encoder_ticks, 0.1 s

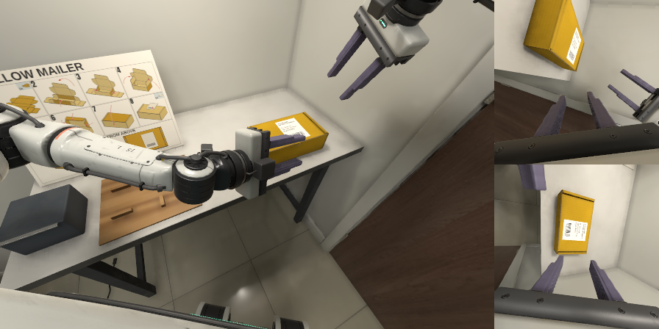R joints 100 29 -76 70 -93 86 -79, 642 -151 990, 36 21 -91, 79 45 42, 60. L joints 82 38 -102 128 -1 -46 17, 481 -58 896, 66 -69 -30, 45 4 89, 50. Torso joints 243. Base. Head 9 49. Camera 147 12 1210, 65 10 -75, 15 -99 0
3184,2384,1180,2842,989,3025,1148,60,2982,2475,883,3507,2041,1523,2239,50,243,0,0,2048,2145,2602

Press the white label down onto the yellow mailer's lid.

done
